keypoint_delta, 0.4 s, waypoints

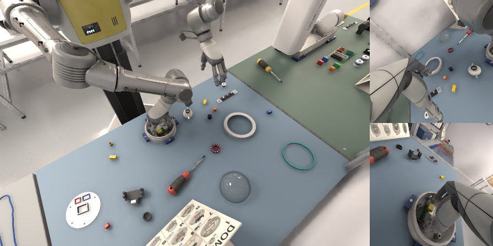R -130 680 463, 1 100 -1, -82 0 -57, 33, tips 13 16 134, 15 81 135, 7 48 67, -11 47 60. L 89 561 670, 0 100 0, -57 0 82, 104, tips 9 10 133, 25 -112 135, 7 -113 135, -11 -113 131. Base. Camera 705, -3 81 59, 100 4 0

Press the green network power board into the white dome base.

R500500501505500503495500496t500497500i501507500m500499510r500498508 L500500500 B500500500
